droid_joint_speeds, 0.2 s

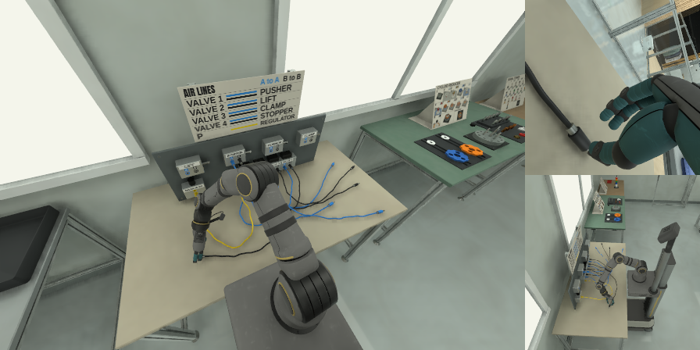R joints -2 54 27 95 21 59 -158, 351 257 43, 2 32 -95, -94 32 9, 24, tips 13 22 104, 20 58 106, 6 58 105. Torso joints 586. Base. Camera 14 127 759, 64 -28 -72, -40 -92 0

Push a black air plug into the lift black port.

[-0.02, 0.13, -0.04, -0.06, -0.01, -0.04, -0.11, 0.71, 0.000, 0.000, 0.000, 0.000, 0.000, 0.000, 0.000, 0.000, 0.000, 0.000, 0.000, 0.000, 0.00]
